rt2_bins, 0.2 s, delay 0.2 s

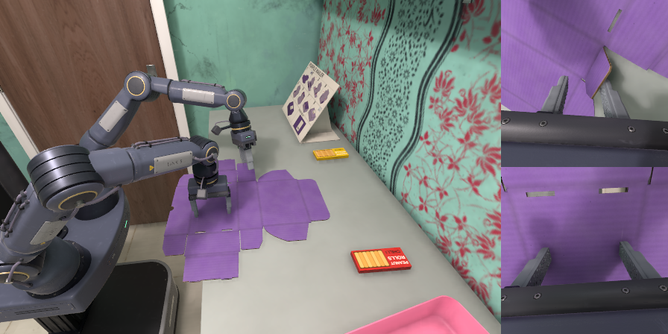R 508 -43 815, 0 0 -100, -100 0 0, 91. L 636 113 870, 10 -30 -95, -29 90 -32, 42. Base. Camera 588 -649 1402, 6 81 -58, 99 -11 -4

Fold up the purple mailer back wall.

0 128 128 128 128 128 128 43 127 111 121 134 129 109 157 128 128 128
